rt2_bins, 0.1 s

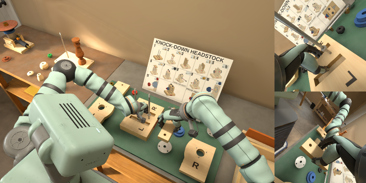R 409 -127 223, 0 0 -100, -1 100 0, 37, tips 13 15 104, 20 65 105, 5 65 105. L 517 52 52, 0 0 -100, -100 2 0, 38, tips 13 -15 104, 20 -65 105, 6 -65 105. Base. Camera -19 -259 908, 57 36 -74, 50 -87 -3

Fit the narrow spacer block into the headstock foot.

0 128 128 128 128 128 128 184 128 128 128 128 128 128 128 128 128 126 129 128 128 128 111 182 128 128 128 128 128 128 128 128 128 128 128 128
